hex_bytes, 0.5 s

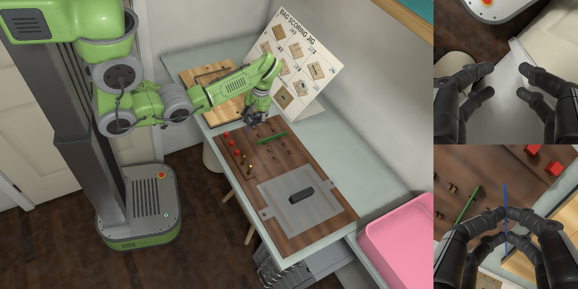R 207 843 722, 1 100 0, -90 1 43, 0, tips 19 -6 146, 18 6 147, -18 6 146, -18 -6 146. L -198 1217 991, -5 99 13, -93 -9 36, 29, tips 18 23 147, 18 -22 147, -18 -22 147, -18 23 147. Base. Camera 1817, 7 81 58, 100 -8 0

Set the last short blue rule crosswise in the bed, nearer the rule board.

721B857FA7F57FB374FFF8008008008008008008008008008008008007FD802802800800800C45800800800800800800800800800800800800800800800
